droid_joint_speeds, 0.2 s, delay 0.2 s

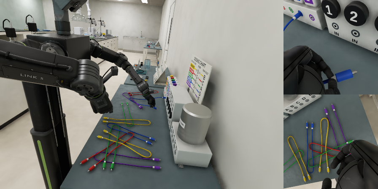R joints 26 110 -34 129 138 -57 73, 329 -254 363, -24 92 -32, 43 -19 -88, 11, tips 14 23 91, 15 56 92, 5 37 62, -8 34 55, -18 33 50. L joints 60 52 -95 90 33 -53 134, 553 282 54, 23 -40 -89, -50 -83 24, 0, tips 15 -32 90, 16 -45 92, 5 -37 53, -9 -36 47, -18 -35 43. Torso joints 876. Base. Camera 470 -755 628, -1 91 -41, 99 6 9

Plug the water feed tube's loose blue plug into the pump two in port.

[0.00, 0.00, 0.00, -0.01, 0.00, 0.00, 0.00, 0.87, 0.000, 0.000, 0.000, 0.000, 0.000, 0.000, 0.000, 0.000, 0.000, 0.000, 0.000, 0.000, 0.000, 0.000, 0.000, -0.06, -0.29, 0.16, -0.47, 0.10, -0.28, 0.37, 1.00, 0.000, 0.000, 0.000, 0.000, 0.000, 0.000, 0.000, 0.000, 0.000, 0.000, 0.000, 0.000, 0.000, 0.000, 0.000, 0.000, 0.000, 0.000, 0.00]
